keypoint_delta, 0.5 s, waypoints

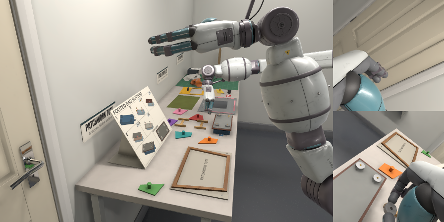R 254 549 1371, -1 100 0, -19 0 -98, 9, tips 25 37 133, 27 77 135, 9 55 81. L 19 48 672, -73 9 68, 66 -19 73, 119, tips 21 14 152, 30 -130 154, 6 -130 154. Base. Camera 636, 0 36 93, 100 1 0

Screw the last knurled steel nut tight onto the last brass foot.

R553495511491501491518501512t499503499i501496498m500500501 L499500499503500501501500503t500500500i500500500m500500500 B500500500
